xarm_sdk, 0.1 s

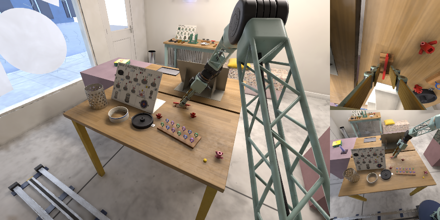R 998 93 40, 14 48 -87, -96 27 0, 35. Base. Camera 67 212 651, 80 1 -59, 2 -100 0
arm.set_servo_cartesian([998.3, 93.4, 40.0, 179.9, 30.1, -105.8])
arm.set_gripper_position(171)
base.move(0.0, 0.0, 0.0)

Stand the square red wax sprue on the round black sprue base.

arm.set_servo_cartesian([998.2, 93.4, 39.8, 180.0, 30.0, -105.8])
arm.set_gripper_position(2)
base.move(0.1, 0.1, 0.0)
